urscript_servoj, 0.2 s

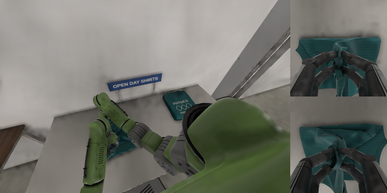R joints -17 16 41 50 137 131 -105, 576 -29 945, 2 9 -100, -25 -96 -9, 2, tips 18 -10 144, 18 8 143, -18 7 143, -18 -8 143. L joints -31 -23 65 71 119 148 45, 400 12 945, 0 0 -100, 25 97 0, 1, tips 18 10 144, 18 -7 143, -18 -8 144, -18 9 143. Torso joints 778. Base. Head -34 46. Camera 100 -45 1629, 57 -39 -72, -57 -82 0
servoj([-0.2908, 0.2771, 0.7127, 0.8736, 2.3921, 2.2807, -1.8311]) # right
rq_move(250) # right
set_thumb([0.018, -0.010, 0.144]) # right
set_index([0.018, 0.008, 0.143]) # right
set_middle([-0.018, 0.007, 0.143]) # right
set_ring([-0.018, -0.008, 0.143]) # right
servoj([-0.5324, -0.4025, 1.1302, 1.2450, 2.0778, 2.5914, 0.7865]) # left
rq_move(253) # left
set_thumb([0.018, 0.010, 0.144]) # left
set_index([0.018, -0.007, 0.143]) # left
set_middle([-0.018, -0.008, 0.144]) # left
set_ring([-0.018, 0.009, 0.143]) # left
set_torso([0.778])
set_base([0.000, 0.000, 0.0000])
set_head([-0.6014, 0.7991])

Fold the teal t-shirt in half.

servoj([-0.2490, 0.2467, 0.6655, 0.9459, 2.4102, 2.2694, -1.8626]) # right
rq_move(255) # right
set_thumb([0.018, 0.018, 0.127]) # right
set_index([0.018, -0.029, 0.116]) # right
set_middle([-0.018, -0.029, 0.116]) # right
set_ring([-0.018, 0.030, 0.116]) # right
servoj([-0.5829, -0.3768, 1.1094, 1.1940, 2.1661, 2.4836, 0.9237]) # left
rq_move(255) # left
set_thumb([0.018, -0.018, 0.127]) # left
set_index([0.018, 0.030, 0.116]) # left
set_middle([-0.018, 0.030, 0.115]) # left
set_ring([-0.018, -0.030, 0.115]) # left
set_torso([0.775])
set_base([0.000, 0.000, -0.0001])
